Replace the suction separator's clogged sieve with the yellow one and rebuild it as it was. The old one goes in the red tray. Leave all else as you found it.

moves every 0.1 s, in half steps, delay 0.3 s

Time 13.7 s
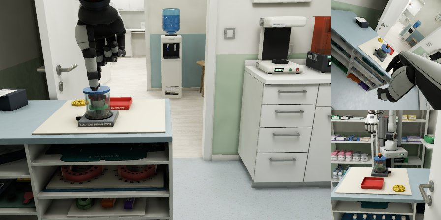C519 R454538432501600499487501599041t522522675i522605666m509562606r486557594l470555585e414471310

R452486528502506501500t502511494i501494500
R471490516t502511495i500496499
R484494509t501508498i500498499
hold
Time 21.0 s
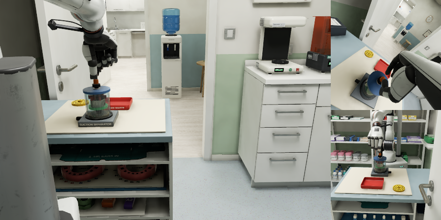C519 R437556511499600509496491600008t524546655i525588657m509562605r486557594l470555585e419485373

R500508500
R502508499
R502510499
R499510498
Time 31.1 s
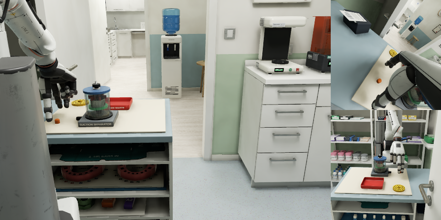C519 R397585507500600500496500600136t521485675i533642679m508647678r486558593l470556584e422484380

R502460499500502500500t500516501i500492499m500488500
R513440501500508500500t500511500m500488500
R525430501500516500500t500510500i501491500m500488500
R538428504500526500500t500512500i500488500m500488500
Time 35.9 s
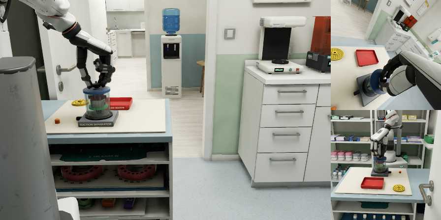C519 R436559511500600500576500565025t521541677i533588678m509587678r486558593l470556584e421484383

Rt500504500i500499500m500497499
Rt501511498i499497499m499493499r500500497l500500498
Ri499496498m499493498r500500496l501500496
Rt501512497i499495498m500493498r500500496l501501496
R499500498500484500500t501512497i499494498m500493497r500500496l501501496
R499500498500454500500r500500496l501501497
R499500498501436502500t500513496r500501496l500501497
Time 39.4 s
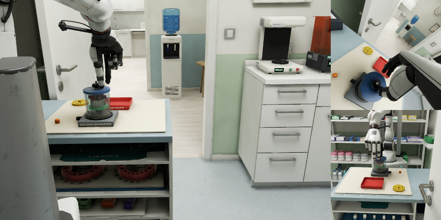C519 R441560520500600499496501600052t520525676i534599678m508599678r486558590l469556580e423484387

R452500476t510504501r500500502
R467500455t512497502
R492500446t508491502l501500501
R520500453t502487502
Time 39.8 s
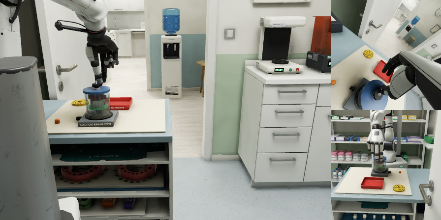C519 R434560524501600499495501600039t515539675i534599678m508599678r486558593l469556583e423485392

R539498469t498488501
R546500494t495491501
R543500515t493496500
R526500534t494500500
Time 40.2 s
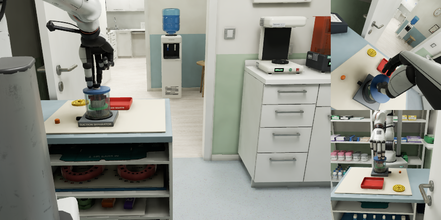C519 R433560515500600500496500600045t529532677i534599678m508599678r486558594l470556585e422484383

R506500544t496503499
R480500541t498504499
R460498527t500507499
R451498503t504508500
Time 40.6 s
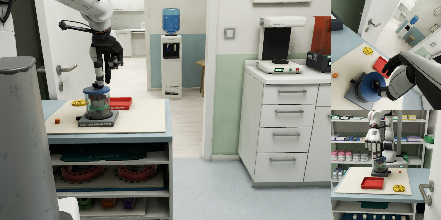C519 R441560520500600499496501600054t520523677i534599678m508599678r486558594l470556585e423484387

R452500476t510505501
R467500455t514499502
R492500446t511491502
R520500451t504486503
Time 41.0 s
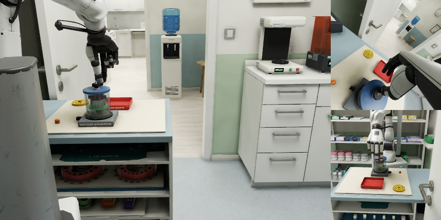C519 R434560524501600500495501600039t512538674i534599678m508599678r486558594l470556585e423485392

R539500467t498486502
R546500494t495490501
R542500518t493495500
R526500534t494500500
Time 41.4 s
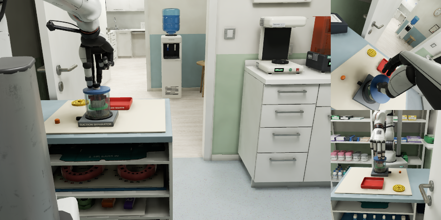C519 R433560515500600500496500600044t530533677i534599678m508599678r486558594l470556585e422484383

R505500542t495504499
R481500538t498506499
R460498527t500508499
R451498503t504508500
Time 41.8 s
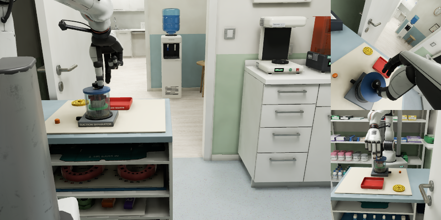C519 R441560520500600499496501600055t521523678i534599678m508599678r486558594l470556585e423484387

R450498476t509506500
R469500455t511498501
R494502446t509491502
R520502453t504485503
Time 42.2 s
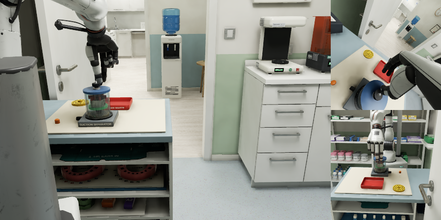C519 R434559524501600499495501600039t514538675i534599678m508599678r486558594l470556585e423485392

R536500465t498485503
R528500482t494489501
Rt492495500
Rt495501500
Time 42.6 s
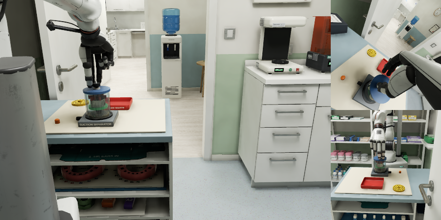C519 R433559515500600500496500600044t530533677i534599678m508599678r486558594l470556585e422484383

Rt497506500
Rt499507500
hold
R509500504t500504499
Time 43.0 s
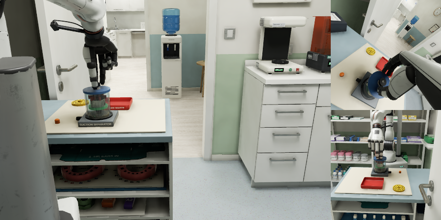C519 R436559514500600500496500600051t522527677i534599678m508599678r486558594l470556585e421484381

R527500515t500504499
R531500529t500505499
R516498543t499507499
R494498545t500508499
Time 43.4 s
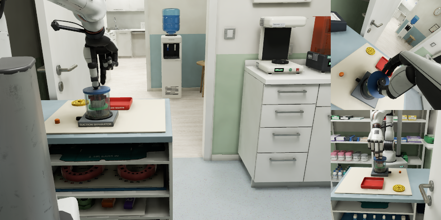C519 R437560515500600500496500600048t522530677i534599678m508599678r486558594l470556585e421484382

R469498537t502508499
R455498516t504506499
R451498488
R464500466t505498500
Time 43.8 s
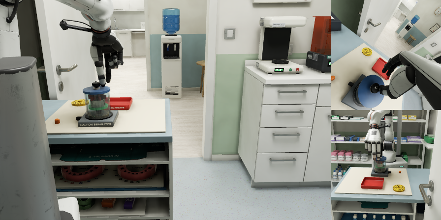C519 R439560523500600499496501600044t518534676i534599678m508599678r486558594l470556585e423485390

R486498454t502495501
R508500452t501492502
R531500461t498489502
R545500482t495489502
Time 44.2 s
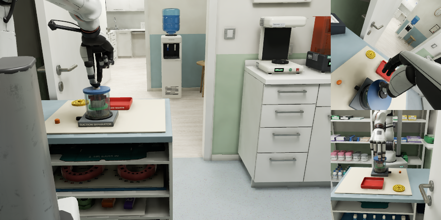C519 R431559521500600500496500600034t524543674i534599678m508599678r486558594l470556585e422484388

R552500507t490492501
R539500529t490499500
R518500543t493503500
R493500543t497506499
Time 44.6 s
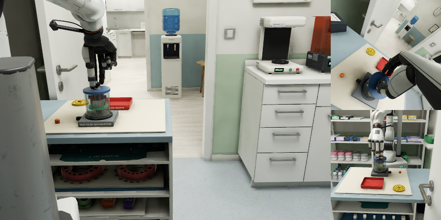C519 R437559515500600500497500600049t527529677i534599678m508599678r486558594l470556585e421484382

R471500537t499505499
R456498514t502506499
R451498488t506505500
R461500465t508501501
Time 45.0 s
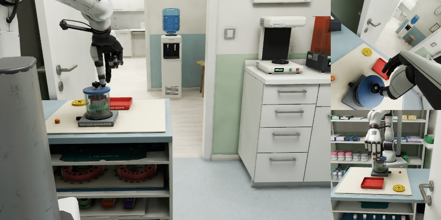C519 R439560523500600499496501600049t515529677i534599678m508599678r486558594l470556585e423485390

R483500451t508494502
R507502450t505489502
R532502458t500486502
R537498467t496489502
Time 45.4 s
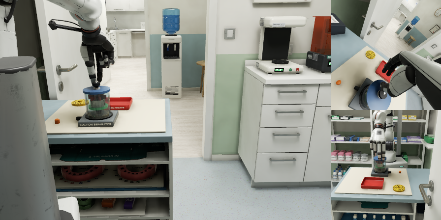C519 R431559521501600500496500600033t521545675i534599678m508599678r486558594l470556585e422484388

R521494471t495495501
R506494478t496500500
Rt498504499
hold
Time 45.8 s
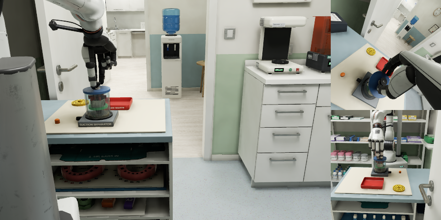C519 R436559513500600500496500600048t524530677i534599678m508599678r486558594l470556585e421484381

R499500498t500503499
hold
hold
hold
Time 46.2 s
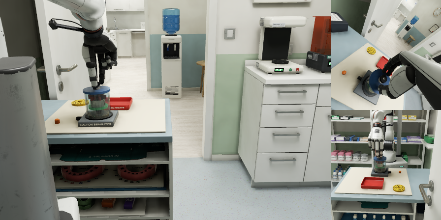C519 R436558511500600500496500600045t522533676i534599678m508599678r486558594l470556585e421484378

hold
Rt500504500i500495500m501495500
hold
Ri500495500m500495500
Rt500503500i500495500m500495500
Rt499503500i500495500m500495500
Rt499503500i500495500m500495500
Rt500504500i500495500m500495500
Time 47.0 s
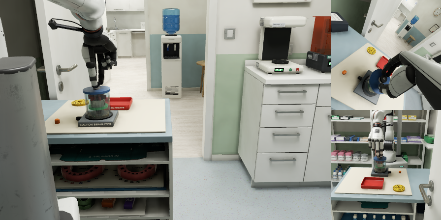C519 R436558511500600500496500600036t522537676i534594678m509594678r486558594l470556585e421484378

Rt500504500i500495500m500495500
Rt500504500i500498500m500495500
Rt500499500m500499499
Rt500504499i499496499m500498499r500500498l500500499
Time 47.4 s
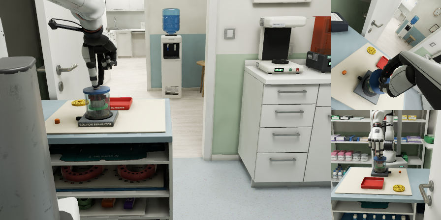C519 R436558511500600500496500600026t521540676i534588678m509587678r486558594l470556585e421484378

Rt501508498i499494498m500496498r500500496l500500496
R500498500r500500496l501500496
R500494500t501508498m499495498r500500496l501501496
R499492498r500500496l501501496
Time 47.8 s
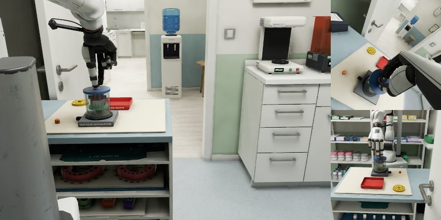C519 R436558511500600500496500600023t521542676i534587678m509586678r486558594l470556585e421484378

R499490498r500500496
R499492498m500497499r500501496l500501497
Rr500501496l500501497
hold
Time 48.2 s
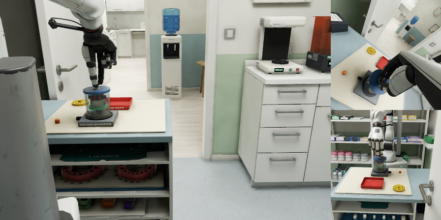C519 R436558511500600500496500600021t521543676i534586678m509584678r486557588l470557579e421484378

Rr499501496l500501497
hold
R502486499
R502468499r500502498l500501499
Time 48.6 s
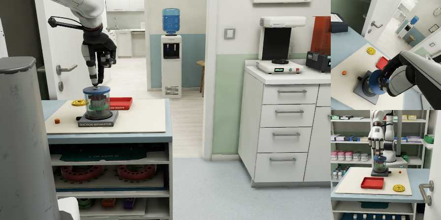C519 R436557511500600500496500600021t521543676i534586678m509584678r486558584l470558575e421484378

R501452498
R501448498
R512458497
R525478491
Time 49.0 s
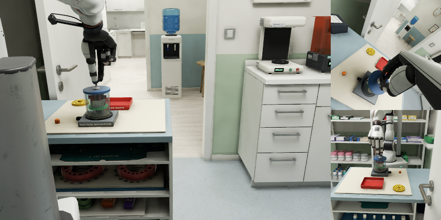C519 R436554511500600500496500600021t522543676i534586678m509584678r486559581l469559573e421484378

R544504486t500510498i499494498m500496498r499501499
R563526479t500508499
R572546476t500509498
R572558476t501510498
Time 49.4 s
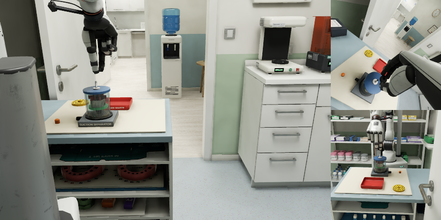C519 R439545510500600500496500600021t522543676i534586678m509584678r486560580l469559572e420484377

R565572478500500500500t501512497i499494499m500496499
R553584481t501513497
R541590485i499493498m500495498
R532592487t501512497
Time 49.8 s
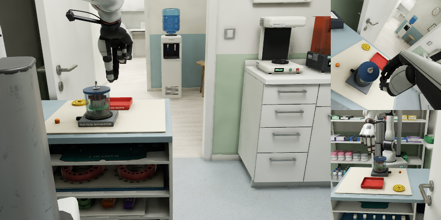C519 R453554505500600500496500600021t521543677i534585678m509584677r485561579l469560572e420484378

R524586489
R520580490
R513562494
R505552497
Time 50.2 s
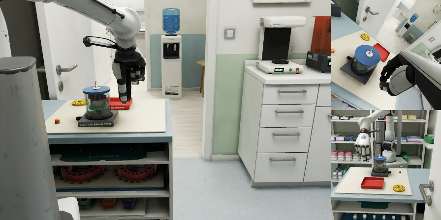C519 R463573502499600500496500600020t521543677i534586678m509584678r485561579l469560572e422484382

R501538498
R499526498t501510497i499494498m500496498
R500512500t501508498i499495499m500497499
R498504501502500499500
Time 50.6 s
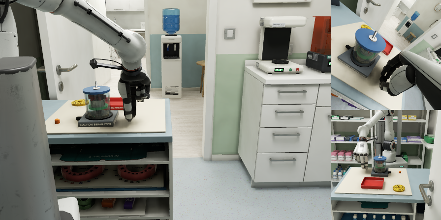C519 R466589501500600500496500600020t521543677i534586678m509584678r485561579l469560572e425484387

hold
R499498498
hold
Rt500504499i499497499m500498499
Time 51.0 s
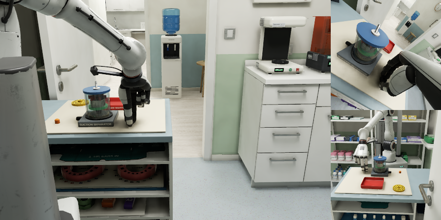C519 R467593501500600500496500600021t521543676i534586679m509585678r485561579l469560572e425485388

Rt500499500i500499500m500499500
R500496500i500501500m500501500
Rt500499500i500502500m500502500
R499496498t500499500i500503500m500503500
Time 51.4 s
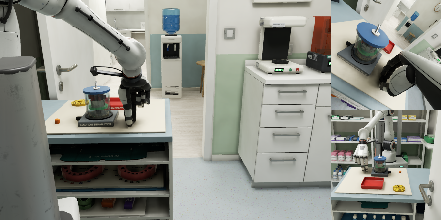C519 R467593501500600500496500600022t521542676i534586679m509585678r485561579l469560572e425484388

R499496498t500497500i500503500m500503500
R499486498t500492500i500510500m500510500r500498505l501497503
R498468501t500488500i500514499m500515500l500498504
R494446502t500485500i500517499m500518500r501496506l501497508
